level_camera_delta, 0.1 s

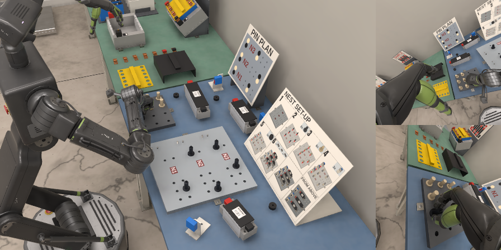R -209 1149 1285, 0 100 0, 28 0 96, 19, tips 15 30 125, 24 63 125, 6 64 125, -10 40 66, -21 39 59. L -308 739 1318, 0 100 0, -85 0 -53, 96, tips 15 12 123, 21 -106 124, 4 -106 125, -13 -107 122, -28 -104 102. Base. Camera 1174, 0 69 73, 100 0 0

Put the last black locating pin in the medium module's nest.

R501500500500500500491t500505500i500495500m500496500r500501500l500500500 L500500500
